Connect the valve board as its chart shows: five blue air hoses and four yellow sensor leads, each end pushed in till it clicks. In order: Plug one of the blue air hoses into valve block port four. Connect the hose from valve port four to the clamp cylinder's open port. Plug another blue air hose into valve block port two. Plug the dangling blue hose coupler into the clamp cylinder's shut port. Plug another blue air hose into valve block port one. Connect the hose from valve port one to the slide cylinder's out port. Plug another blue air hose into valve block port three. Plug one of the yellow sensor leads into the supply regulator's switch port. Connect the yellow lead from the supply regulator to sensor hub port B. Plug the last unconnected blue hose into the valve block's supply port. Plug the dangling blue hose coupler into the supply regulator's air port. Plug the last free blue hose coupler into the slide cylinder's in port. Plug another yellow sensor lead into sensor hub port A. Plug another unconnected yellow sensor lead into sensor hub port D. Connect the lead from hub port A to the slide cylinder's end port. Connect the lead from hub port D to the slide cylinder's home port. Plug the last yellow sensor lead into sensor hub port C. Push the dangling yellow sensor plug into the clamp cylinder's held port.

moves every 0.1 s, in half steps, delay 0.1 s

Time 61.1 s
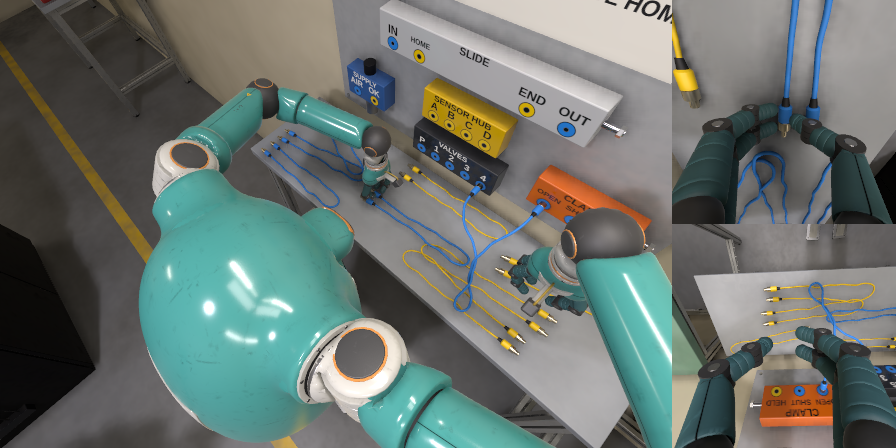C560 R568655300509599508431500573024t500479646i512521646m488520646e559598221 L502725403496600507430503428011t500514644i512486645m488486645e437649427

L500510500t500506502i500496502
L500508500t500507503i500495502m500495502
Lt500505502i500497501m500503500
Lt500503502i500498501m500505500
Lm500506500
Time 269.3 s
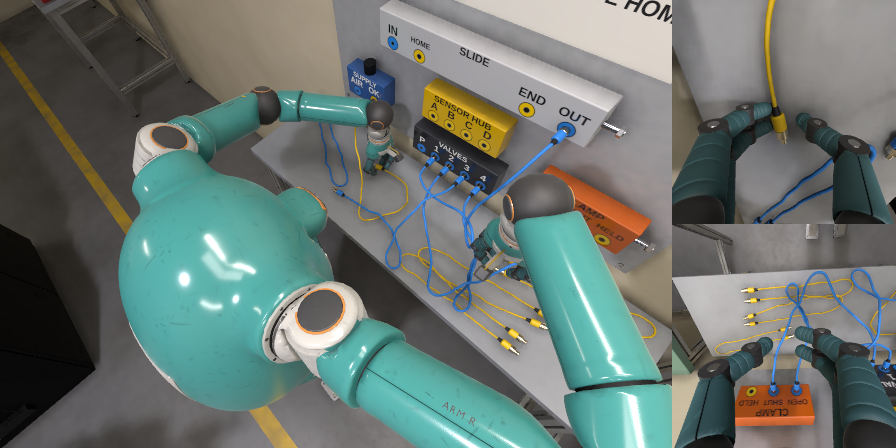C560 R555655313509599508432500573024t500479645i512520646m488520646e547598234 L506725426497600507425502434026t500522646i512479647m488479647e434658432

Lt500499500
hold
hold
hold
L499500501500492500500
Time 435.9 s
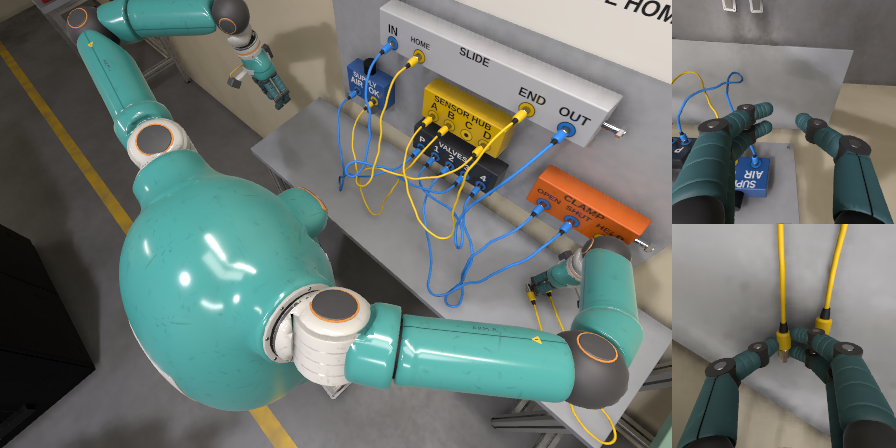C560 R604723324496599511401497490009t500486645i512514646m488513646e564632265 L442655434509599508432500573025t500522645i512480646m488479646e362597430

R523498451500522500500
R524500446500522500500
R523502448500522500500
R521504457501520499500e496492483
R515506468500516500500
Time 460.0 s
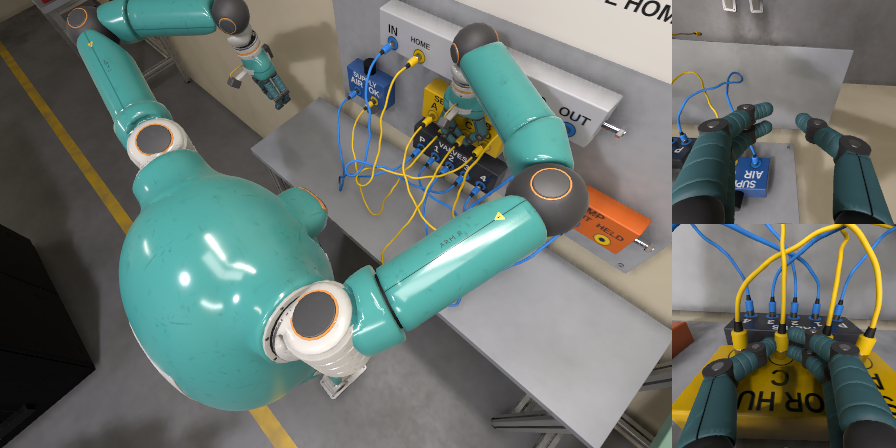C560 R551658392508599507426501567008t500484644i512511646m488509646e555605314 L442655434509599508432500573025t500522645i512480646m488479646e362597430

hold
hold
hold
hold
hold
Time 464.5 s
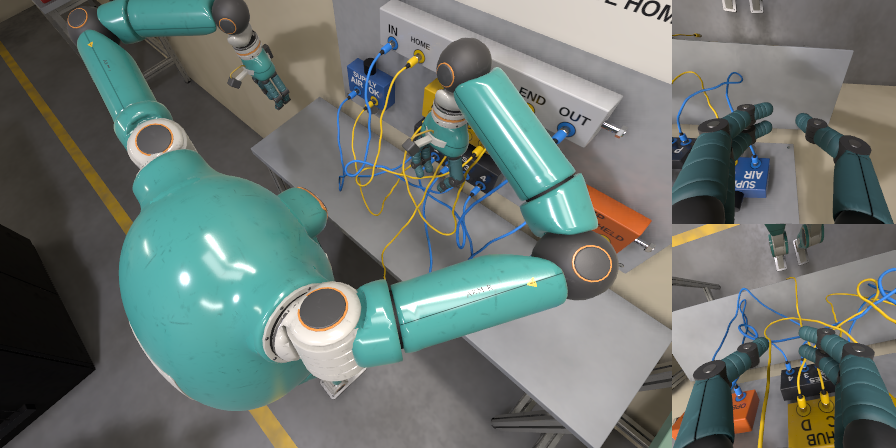C560 R530646352488599493453501588033t500474646i512525647m488525646e564616292 L442655434509599508432500573025t500522645i512480646m488479646e362597430

R512532427490530520500
R515534430491532519500
R516536428492532520500
R516536428494530522500
R516536428494530522500
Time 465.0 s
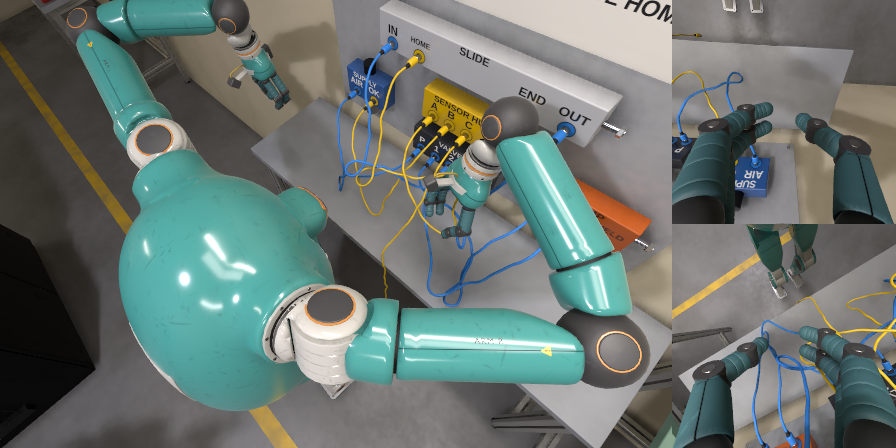C560 R533655332467594493480501598034t500474646i512525647m488525646e564621266 L442655434509599508432500573025t500522645i512480646m488479646e362597430

R515536427497530521500
R514538429498530520500
R512542430500530521500
R510548436500530521500
R506554440500530521500
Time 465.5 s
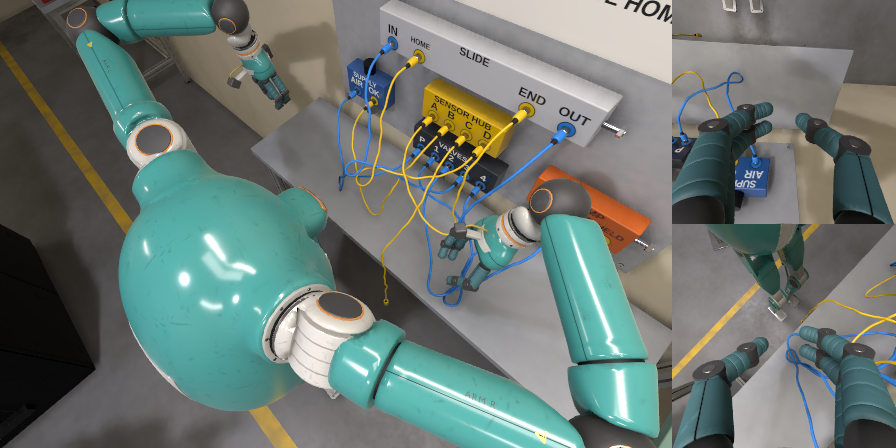C560 R535664315450586503506500600034t500474646i512525647m488525646e556618242 L442655434509599508432500573025t500522645i512480646m488479646e362597430

R499562445502530521500
R496568451505530521500
R491570459505530521500
R487572467507530520500
R485576472508530518500
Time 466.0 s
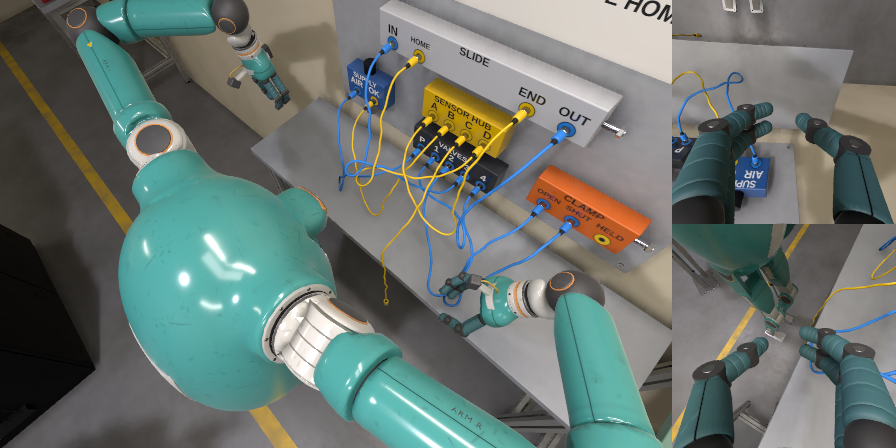C560 R534684302436573524536500593034t500474646i512525647m488525646e545607227 L442655434509599508431500573025t500522645i512480646m488479646e362597430

R483578474508532518500
R482576475509532519500
R482576475511530518500
R481576480512530516500
R479574484512530516500
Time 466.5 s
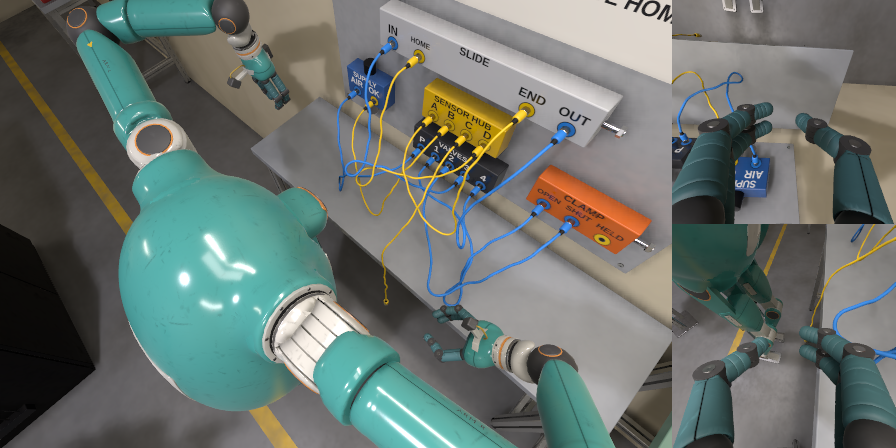C560 R529705297436558550561500579034t500474646i512525647m488525646e544615224 L442655434509599508432500573025t500522645i512480646m488479646e362597430

R478568491512526514500
R477564498510524512500e483572474
R476564505512526511500e467590465
R474566511515530511500e450598457
R468568520516532512500e439610463
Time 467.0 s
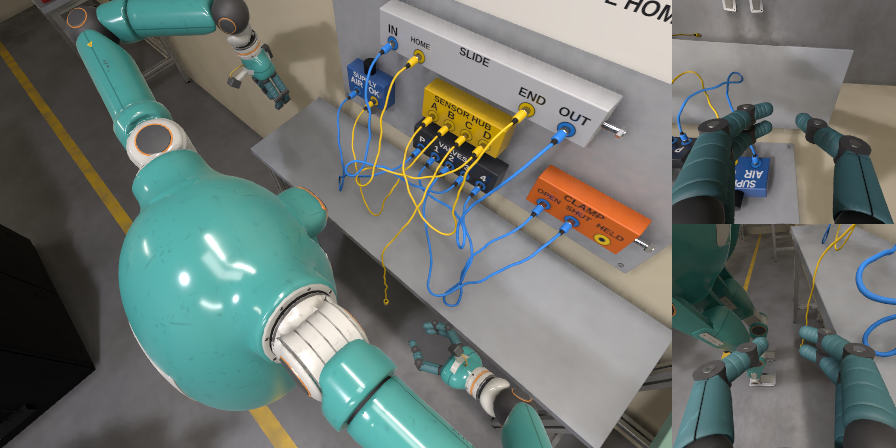C560 R523723298445543571579501561034t500474646i512525647m488525646e537637216 L442655434509599508432500573025t500522645i512480646m488479646e362597430

R467566530516532512500e428612469
R466564537517530511500e413618477
R464566537519530509500e400618488
R464564540519532506500e388616501
R462566544519532506500e375612516
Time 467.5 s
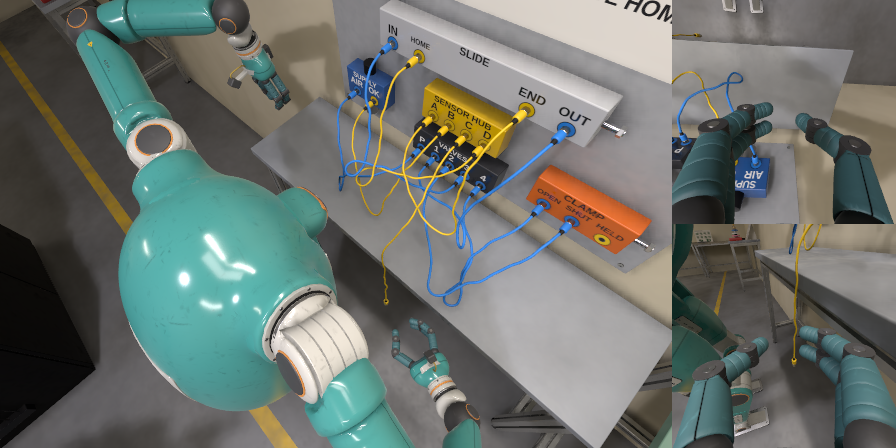C560 R515740308465524591593500536034t500474646i512525647m488525646e512669212 L442655434509599508432500573025t500522645i512480646m488479646e362597430

R461568546516528506500e374608537
R461566546513522504500e388592552
R466556540509514502500e415570555
R476542529e443546545
R488524519500502500500e469526528
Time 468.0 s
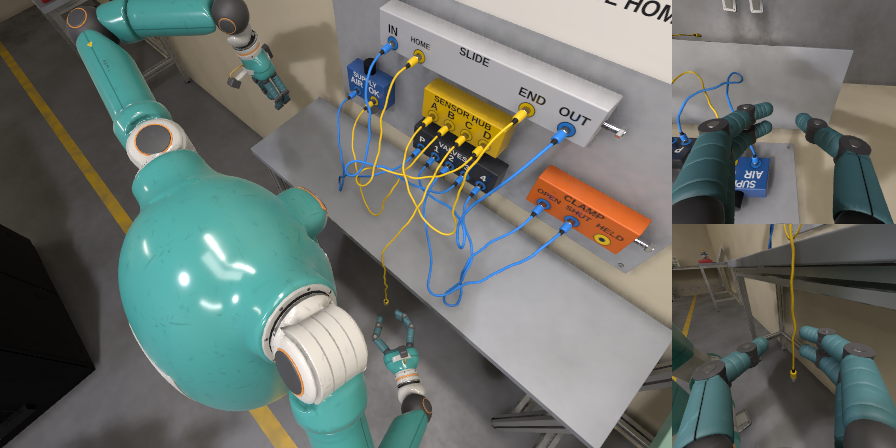C560 R506755319480512597598500520034t500474646i512525647m488525646e486691225 L442655434509599508432500573025t500522645i512480646m488479646e362597430

R495512509e481512515
R497504503
hold
hold
hold
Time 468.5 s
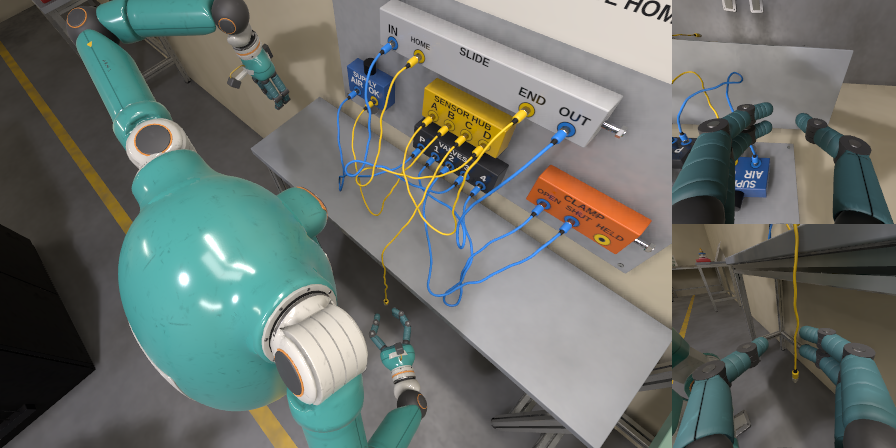C560 R505757320481513597598501519034t500474646i512525647m488525646e483693227 L442655434509599508432500573025t500522645i512480646m488479646e362597430

hold
R500502500 L500498500
R499506499e486508506
R497512497499500501500e478514510 L500498500e499512501
R496520496e478518510 L499498499e500518503
R499522499e482522511 Le499522501
R501526499e484526512 Le500526503
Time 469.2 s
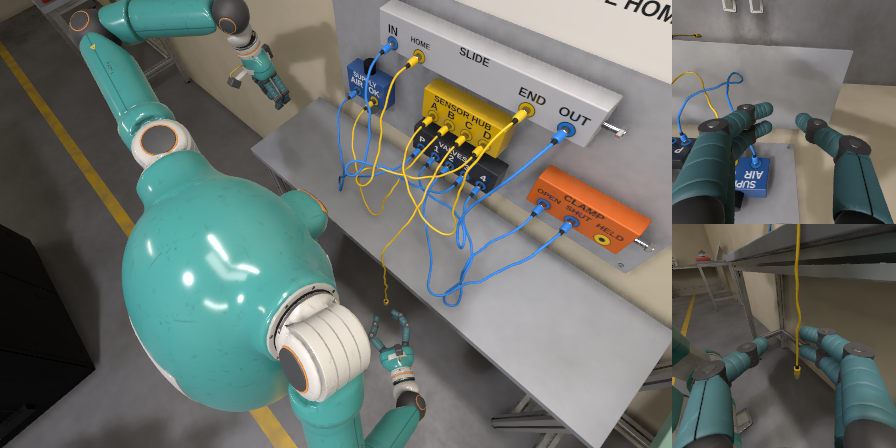C560 R505760319480513597598502520034t500474646i512525647m488525646e480695229 L442655434509599508432500573025t500522645i512480646m488479646e362599430

R500528500500500500500e486530512 Le502532504
R500532500e486534512 Le503538506
R500536500e488538510 Le506542505
R501538501e488540510 Le509546508
R503538503e491542510 Le510548509
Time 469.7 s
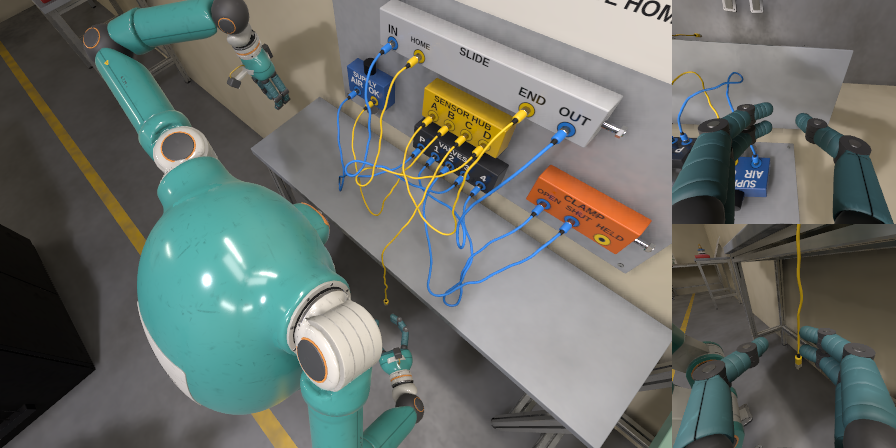C560 R504770319480513597598502520034t500474646i512525647m488525646e476706233 L442655434509599508432500573025t500522645i512480646m488479646e363611432

R501540501e489544512 Le513548512
R503542503e489544512 Le513546512
R503542503e492544512 L500500500e515546513
R501542501e491544510 L500502500e518546516
R501538501e492542509 Le521544516
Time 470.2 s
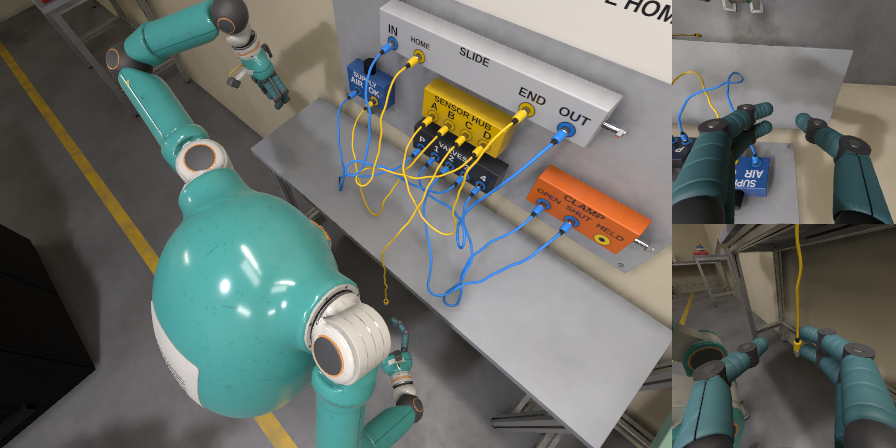C560 R505781319480513597598501520034t500474646i512525647m488525646e474718236 L442655434509599508432500573025t500522645i512480646m488479646e367624435

R501536501e492540509 Le521542516
R501534501e490538508 L500502500e522540517
R501532501501502499500e493536507 Le521536516
R501528501e495530509 L500502500e518528513
R501524501e495526509 Le515522511
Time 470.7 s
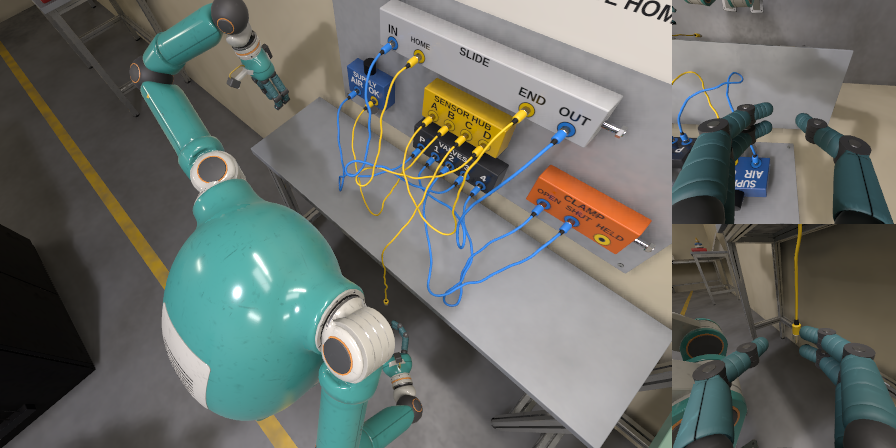C560 R505791320481513597598501519034t500474646i512525647m488525646e472728238 L442655434509599508432500573025t500522645i512480646m488479646e372634439

R500520500e495522509 Le512518508
R500514500e495516509 L500502500
R501508501e495512509
Re496508507
hold
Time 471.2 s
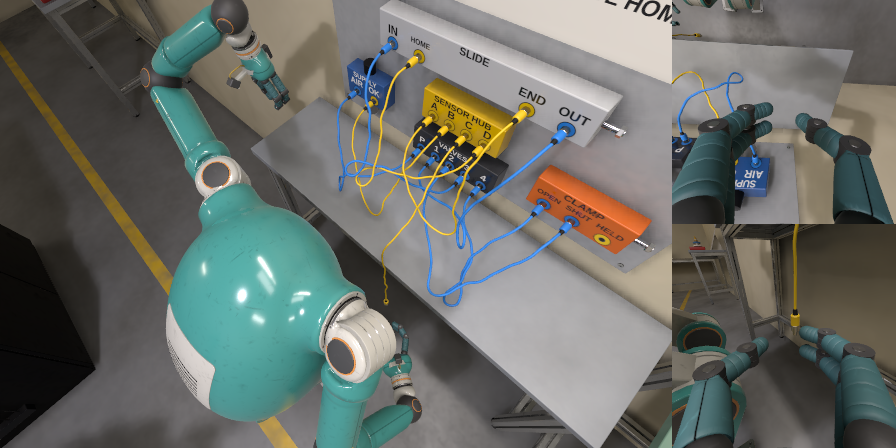C560 R505794320481513597598501519034t500474646i512525647m488525646e470732240 L442655434509599508432500573025t500522645i512480646m488479646e375637441

hold
R500502500
hold
R500502503
R504504517503500500500
R506508529507500501500t500501500
R506510538507500501500t500506498i500495499m500496499
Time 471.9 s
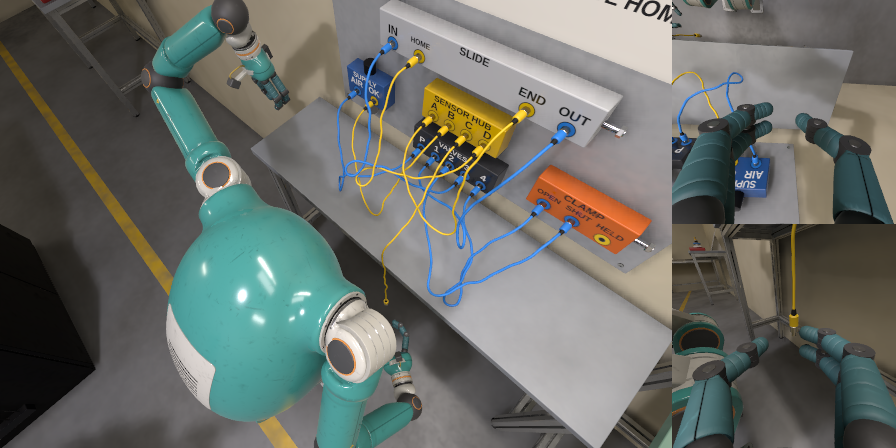C560 R506795323481510598598500519034t500474646i512525647m488525646e471734243 L442655434509599508432500573025t500522645i512480646m488479646e374637440

R507510539507500501500t500501500i500499500m500500501
R506508541507500501500t500508498i500494499m500494499
R503508541507500501500t500499500i500500501m500500501
R499506543t500499501
R496504540
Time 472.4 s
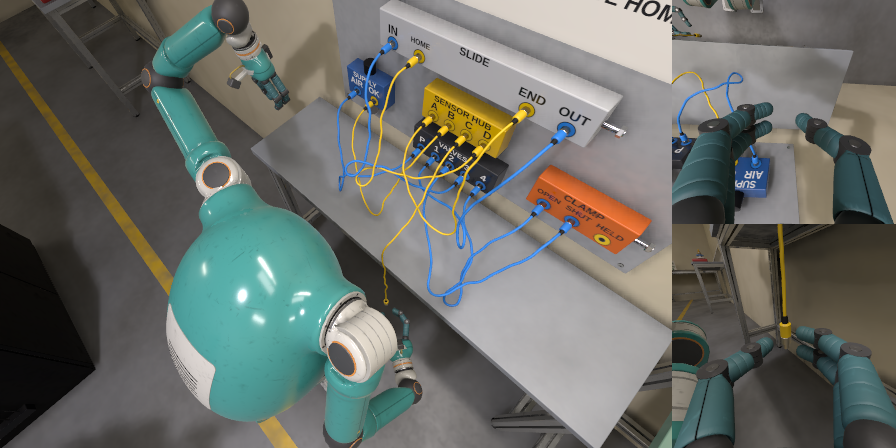C560 R508797334481504598598500519027t500478645i512522647m488522647e475739251 L442655434509599508432500573025t500522645i512480646m488479646e374637440

R493502534t500498501i500501500m500501500
R496502529
R497502519
hold
R499500501
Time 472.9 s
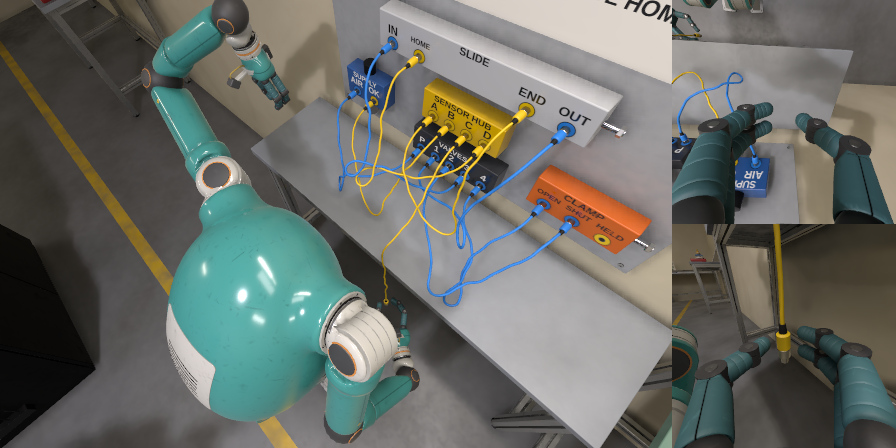C560 R507798341481504598598500519029t500476646i512523647m488523647e475740254 L442655434509599508432500573025t500522645i512480646m488479646e374637440

hold
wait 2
R499500501503500500500
R500500503507500501500
hold
hold
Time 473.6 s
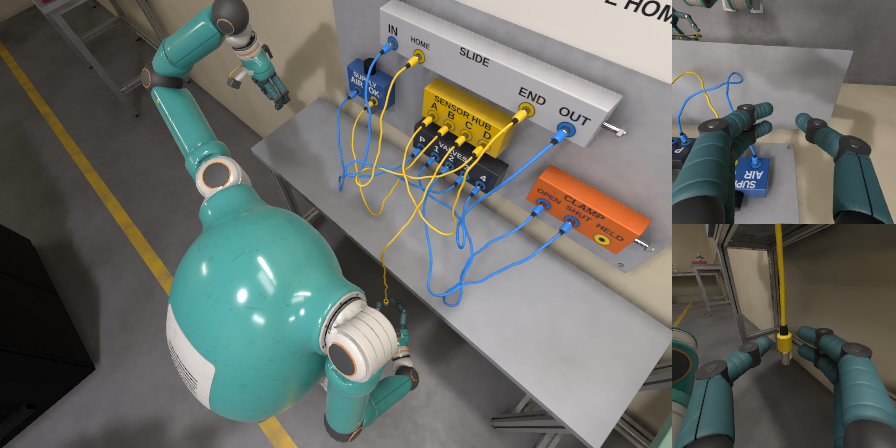C560 R506797341481502598598500519029t500476646i512523647m488523647e475741255 L442655434509599508432500573025t500522645i512480646m488479646e374637440

hold
Rt500505500i500495500m500495500
hold
R500500500t500505500i500495500m500495500
Rt500505500i500494500m500495500
Rt500505500i500494500m500495500
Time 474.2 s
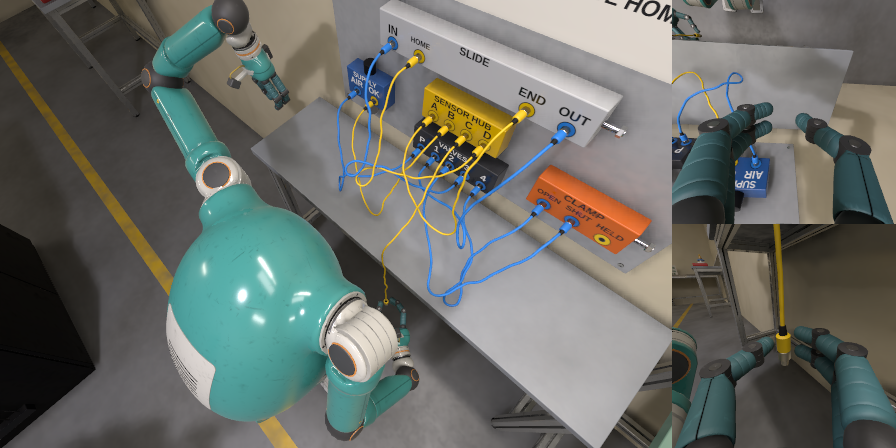C560 R507797341481501598598500519020t500481646i512518647m488518647e475741255 L442655434509599508432500573025t500522645i512480646m488479646e374637440

Rt500505500i500494500m500495500
Rt500505500i500494500m500495500
Rt500501499i500498499m500499499
Rt500509496i500493497m500494497
Rt500517492i500487494m500488495
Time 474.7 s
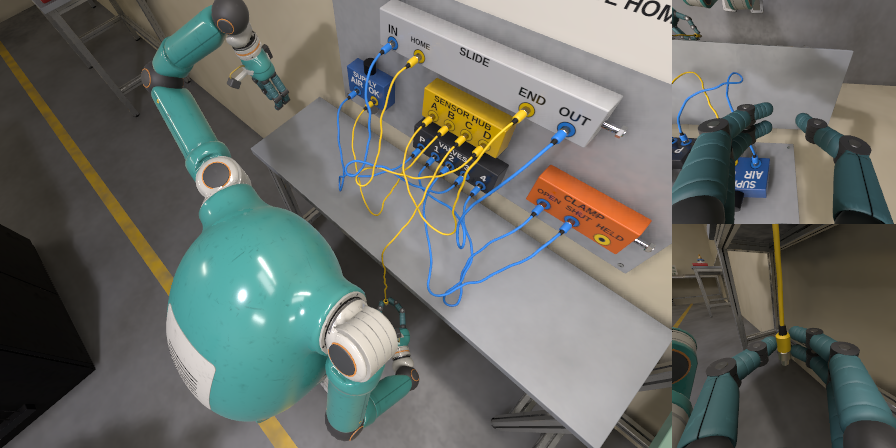C560 R507797341481501598598500519013t500484646i512513647m488514647e475741255 L442655434509599508432500573025t500522645i512480646m488479646e374637440

Rt500522489i500483492m500484493
hold
R500498500
R500492500
R499488499
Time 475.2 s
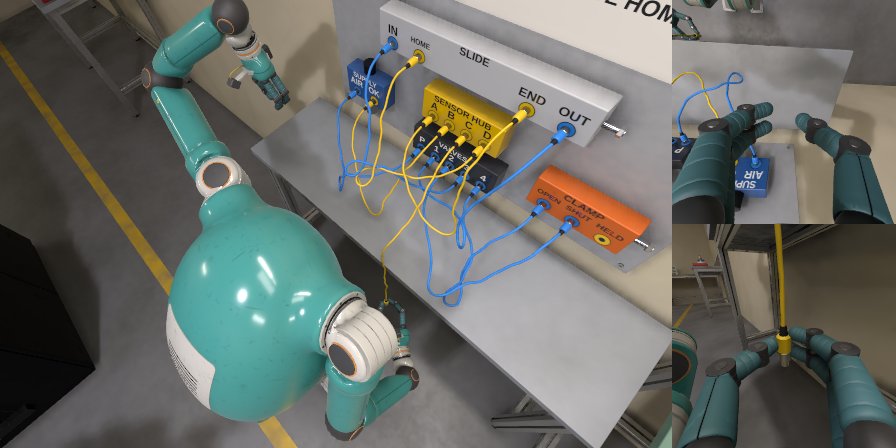C560 R507797341481501598598500519009t500486645i512513647m488513646e475741255 L442655434509599508432500573025t500522645i512480646m488479646e374637440

R496486496
R496488496
R496492496
hold
R500498500
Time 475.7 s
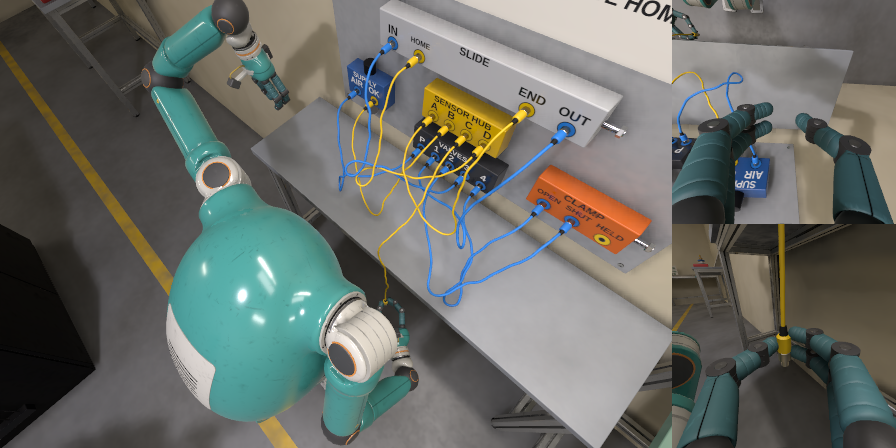C560 R506794340481501598598500519009t500486645i512513647m488513646e473740253 L442655434509599508432500573025t500522645i512480646m488479646e374637440

hold
hold
hold
hold
R499488483i500482492m500484493
R498472463t500521489m500483493
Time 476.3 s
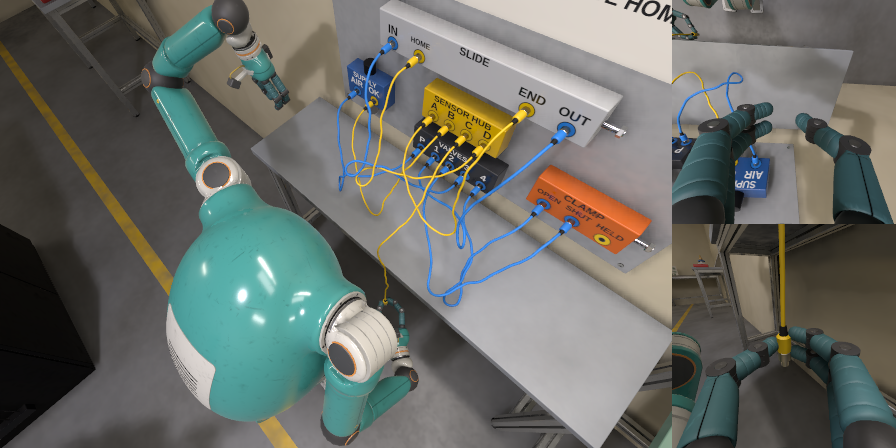C560 R506794340481501598598500519009t500486645i512513647m488513646e472739252 L442655434509599508432500573025t500522645i512480646m488479646e374637440

R499458445
R501448433
R501444425
R501442425
R502440429500500500500
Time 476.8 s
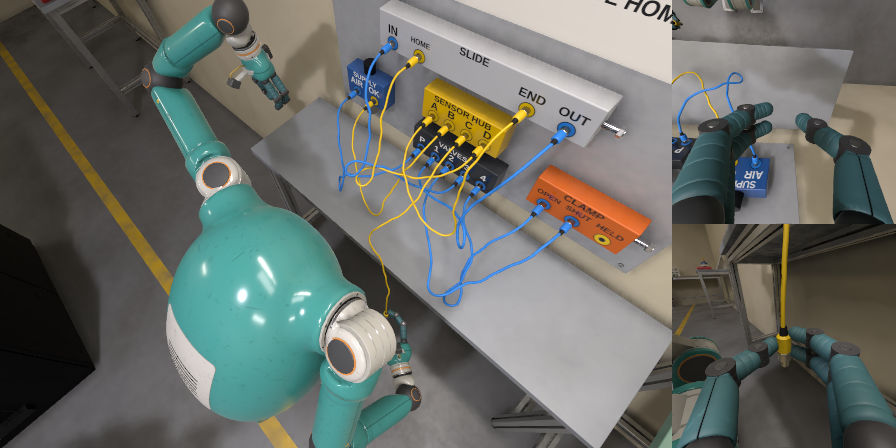C560 R505781323481502598598500519009t500487645i512513647m488513646e466729238 L442655434509599508432500573025t500522645i512480646m488479646e374637440

R508438432499496499500
R514432437494490497500
R520430442489484498500
R523430451484476496500
R526432459481472494500e562446438
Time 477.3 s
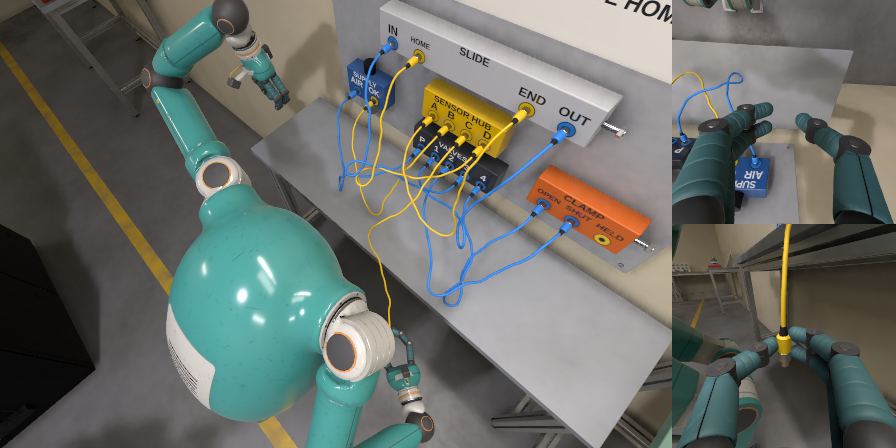C560 R508763306472509596596500528009t500487645i512513647m488513646e469715222 L442655434509599508432500573025t500522645i512480646m488479646e374637440

R530436467481470491500
R531436472481470491500
R531438474481470491500
R532436477483470489500
R532438477484472488500
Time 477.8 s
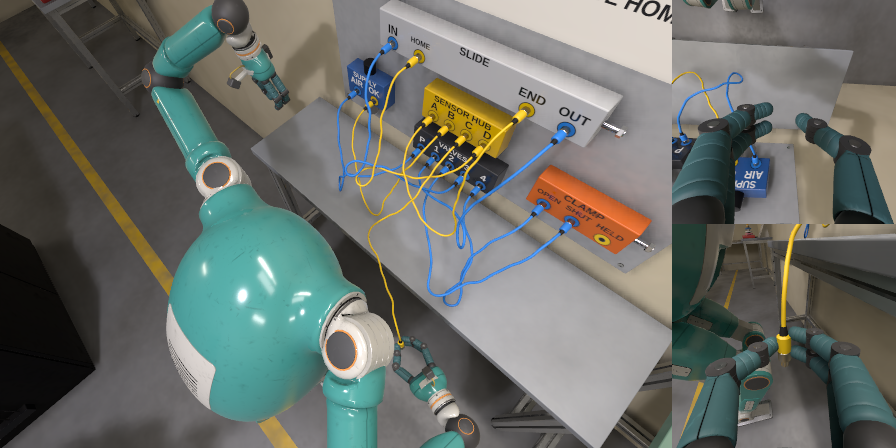C560 R515746297448530580584500554009t500487645i512513647m488513646e489701210 L442655434509599508432500573025t500522645i512480646m488479646e375637441

R532438477484472485500
R532436477484470485500i500481491
R532436477485470487500
R533438479487470485500
R533438481488470484500
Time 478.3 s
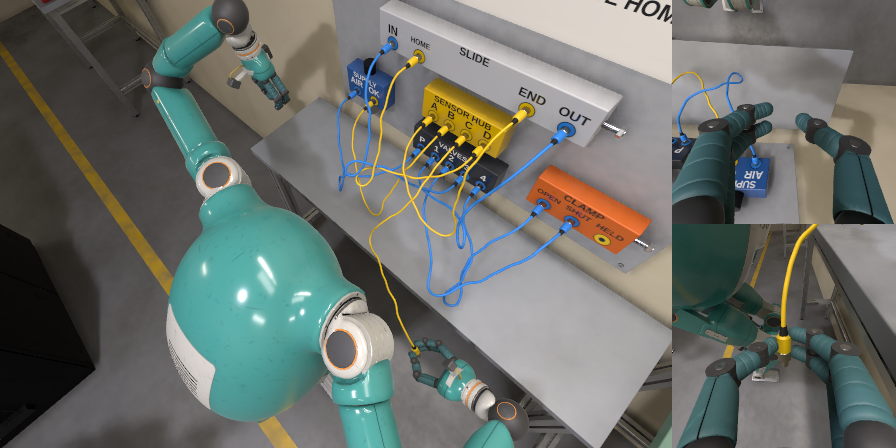C560 R523729290435549558566500575009t500486645i512513646m488513646e508687206 L442655434509599508432500573025t500522645i512480646m488479646e375637441

R536438484488470484500
R539438490489470482500
R544442494491470481500
R545442498491470481500
R547444502491470481500
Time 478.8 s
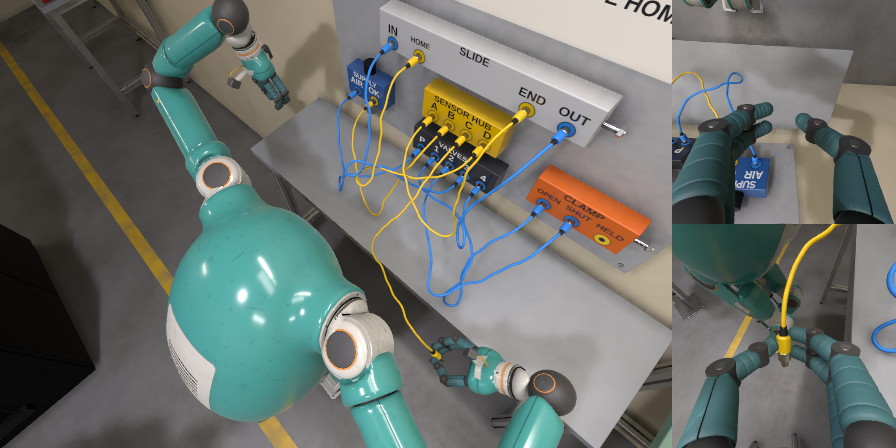C560 R534713286432566533543499590009t500486645i512513646m488513646e526675211 L442655434509599508432500573025t500522645i512480646m488479646e375637441

R550448505492472479500
R551450509495470479500e560446538
R552452512495470479500e556432540
R553452516495470479500e551442541
R553454516498470479500e546456545
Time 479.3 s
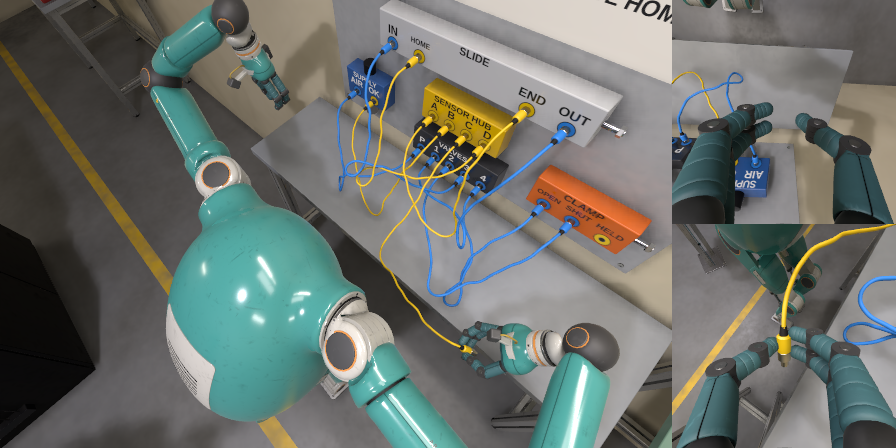C560 R546700287440579512519500598009t500486645i512513646m488513646e539664218 L442655434509599509432500573025t500522645i512480646m488479646e374636440

R554454514499470477500
R552456515499470477500
R552456517502470477500
R553458519502472477500
R555460523503472479500
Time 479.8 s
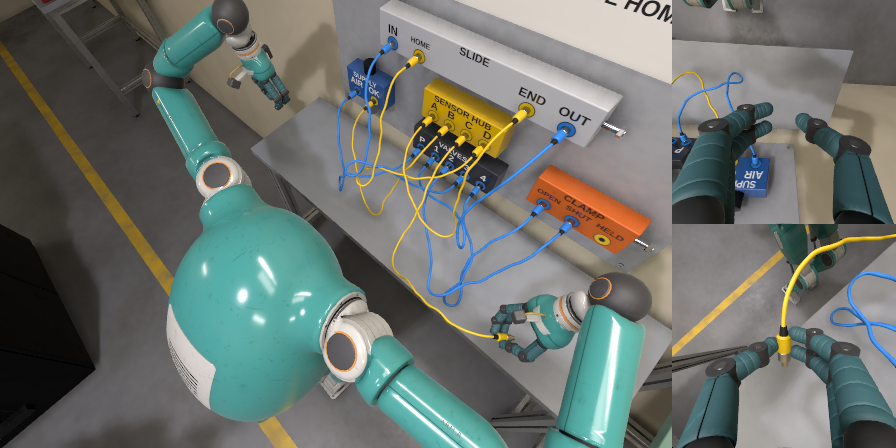C560 R562687291459591495488500599009t500486645i512513646m488513646e551652231 L442655434509599508432500573025t500522645i512480646m488479646e375637441

R554462527503470479500e517456537
R554466530506470478500
R553470534507470477500
R551472539509470478500
R550476543510470480500
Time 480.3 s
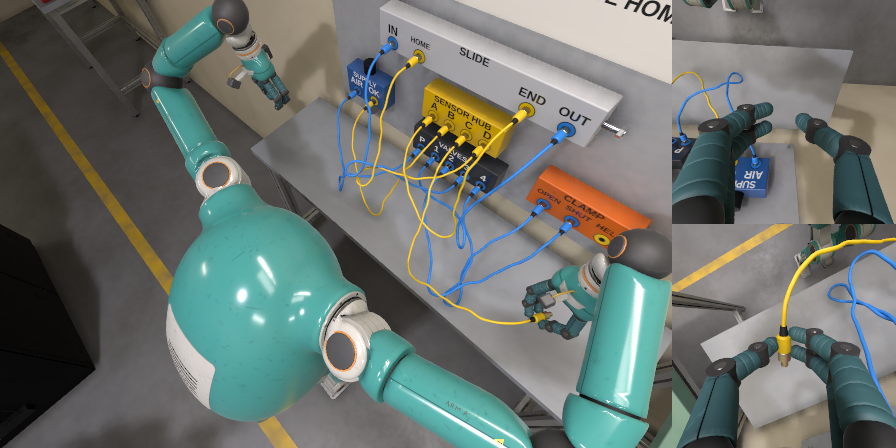C560 R578678299480598492461500592009t500486645i512513646m488513646e556643241 L442655434509599508432500573025t500522645i512480646m488479646e374637440

R550480546510470480500
R549484547510470480500
R552488553512472481500
R557488560513472482500
R558492561512478487500
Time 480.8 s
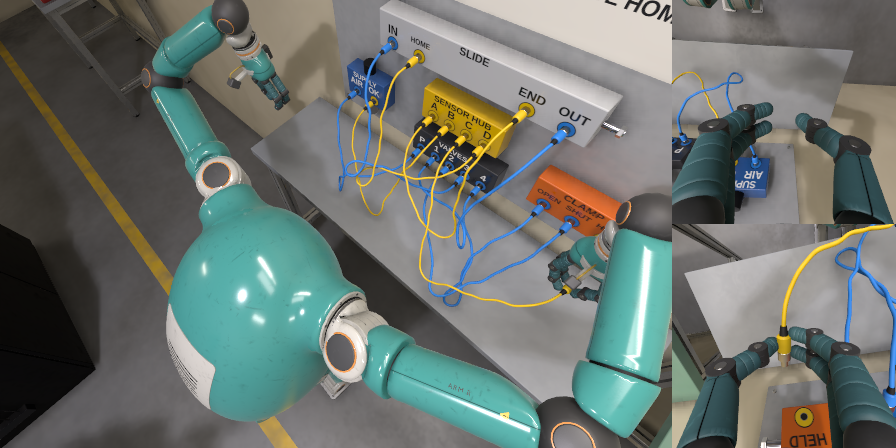C560 R592673312499600499438500578009t500486645i512513646m488513646e559636251 L442655434509599508432500573025t500522645i512480646m488479646e374637440

R555500555508486491500
R543508545
R528510528503498497500
R516508515
R506502505
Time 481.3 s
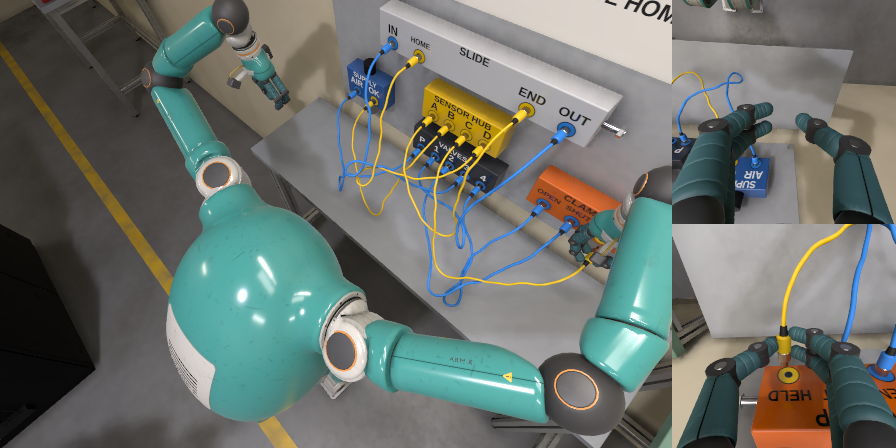C560 R604674324505600504431500572009t500486645i512513646m488513646e561632261 L442655434509599508432500573025t500522645i512480646m488479646e374637440

hold
R500500500
hold
hold
hold
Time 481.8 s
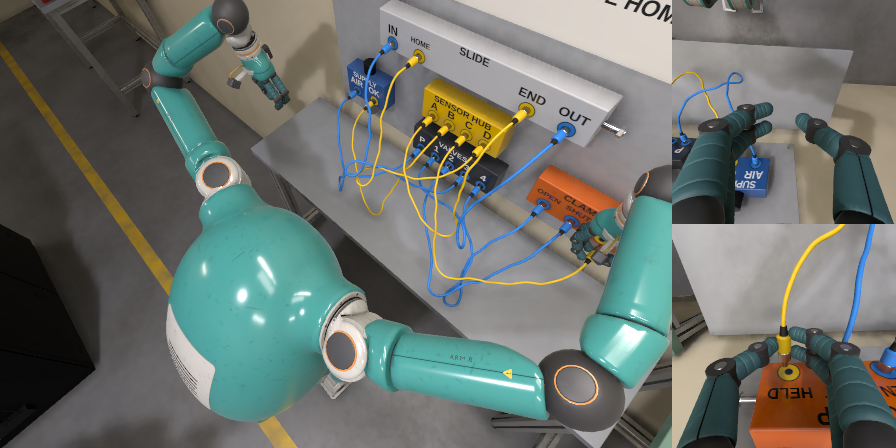C560 R605674324505600505431500572009t500486645i512513646m488513646e561632261 L442655434509599508432500573025t500522645i512480646m488479646e374637440

hold
hold
hold
hold
R500500506
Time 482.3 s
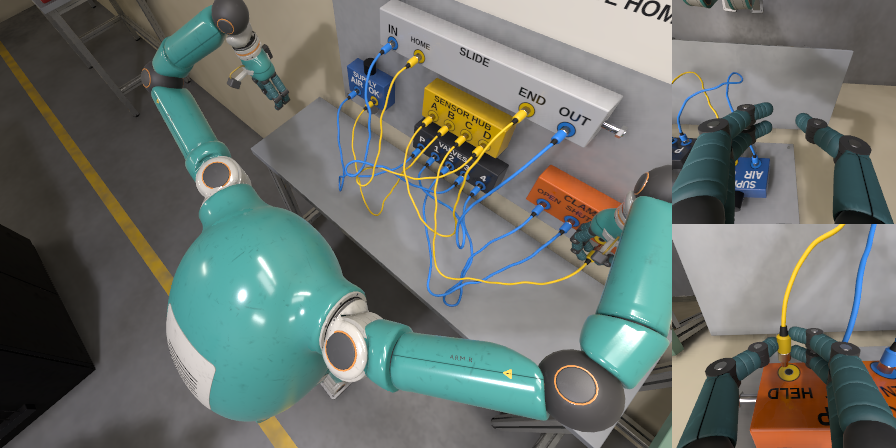C560 R605674324505600505431500572009t500486645i512513646m488513646e561632261 L442655434509599508432500573025t500522645i512480646m488479646e374637440

R502500513499498501500
R503500511
R505502510
R506502508
R507504507
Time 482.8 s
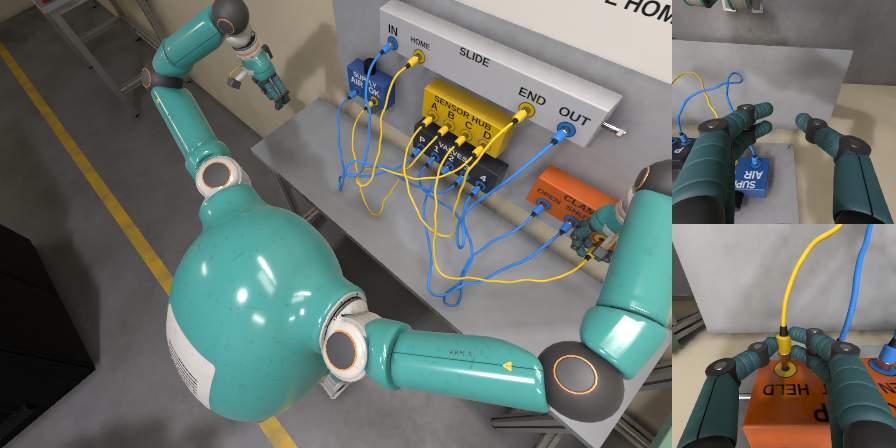C560 R605674327504600504430500572009t500486645i512513646m488513646e561631264 L442655434509599508432500573025t500522645i512480646m488479646e374637440

R507504507
R507504507t500521490i500480490
R507502507
R507500507
R506500505
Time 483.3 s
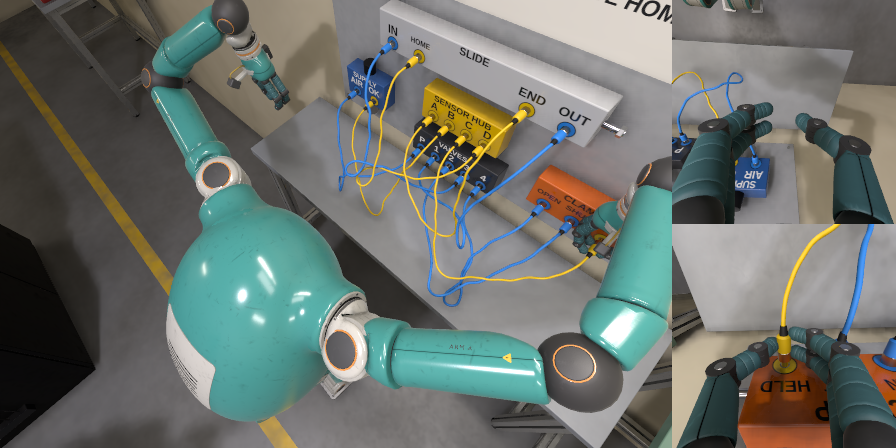C560 R607675328504600504430500572009t500486645i512513646m488513646e561631267 L442655434509599508432500573025t500522645i512480646m488479646e374637440

hold
hold
R506502505t500529483i500473486m500477489
R509504508t500532481i500472484m500475488
R512504514i500471484
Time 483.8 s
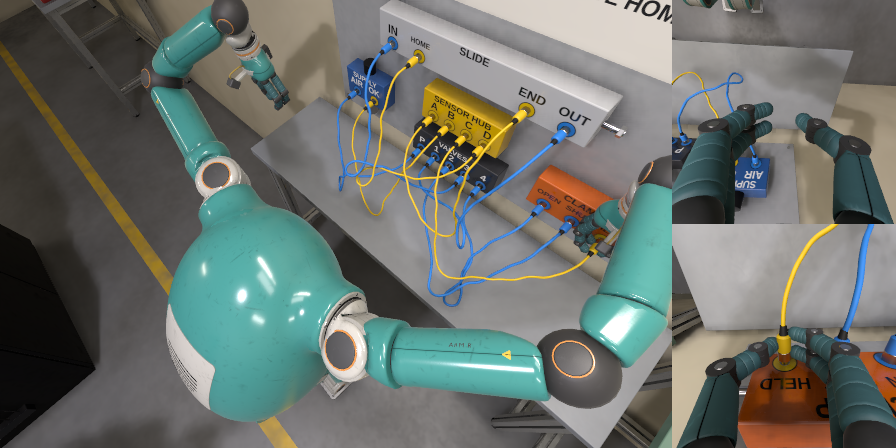C560 R608675329504600504430500572009t500487645i512513646m488513646e562631268 L442655434509599508432500573025t500522645i512480646m488479646e374637440

R515502516
R516504518
R516504518t500532480i500473486m500474487
R515504516t500532479
hold
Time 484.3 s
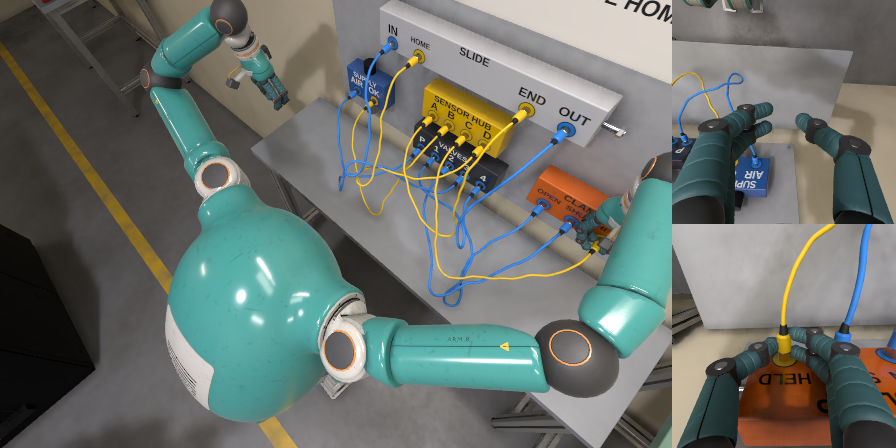C560 R609675330504600503430500572008t500487644i512513646m488513646e562630271 L442655433509599509432500573025t500522645i512480646m488479646e374637440

R515506516
R513504515
R509504511
R504504504
R500502500
R499502499
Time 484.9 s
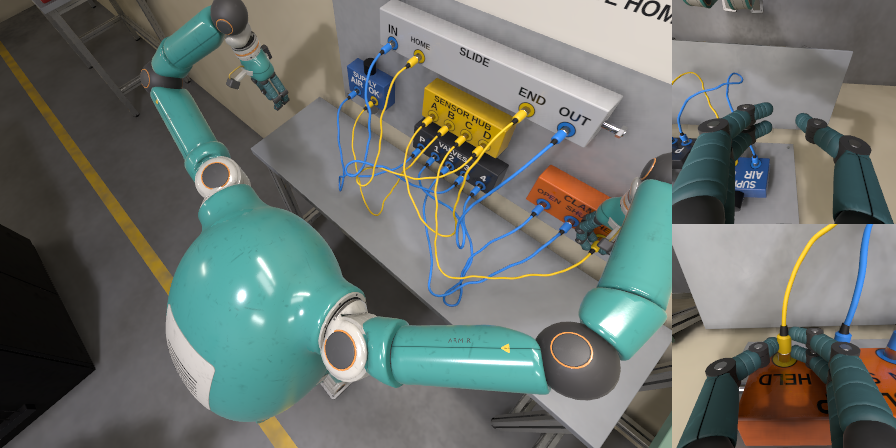C560 R609675330504600504430500572008t500487644i512513646m488513646e562631269 L442655434509599508432500573025t500522645i512480646m488479646e374637440

R499502499
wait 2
R500502500t500517492i500485494m500486495
R500498500t500499500i500499500m500499500
R490486491t500498500i500501500m500501500
R476470478t500498500i500503500m500503500
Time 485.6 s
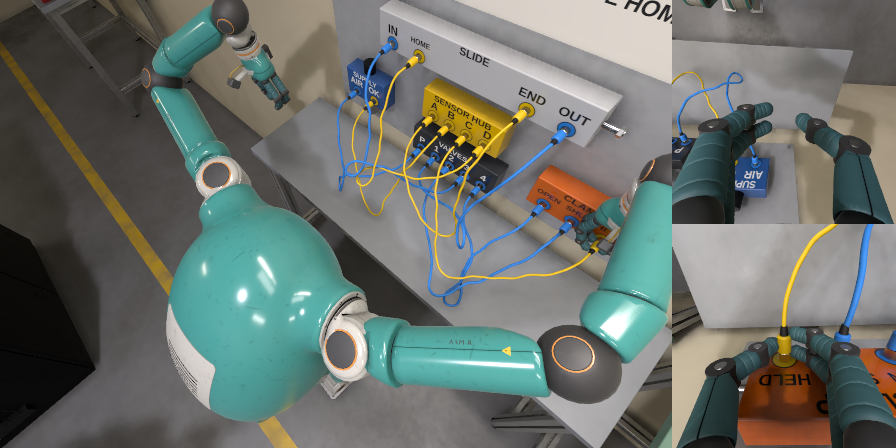C560 R608675330505600504430500572011t500485645i512513647m488514647e561630268 L442655434509599508432500573025t500522645i512480646m488479646e374637440

R459452468501502499500t500497500i500504500m500503500
R443444464t500496500i500507500m500505500
R428450467501500499500t500495501m500505500
R415462471501500499500
R407472475501502499500
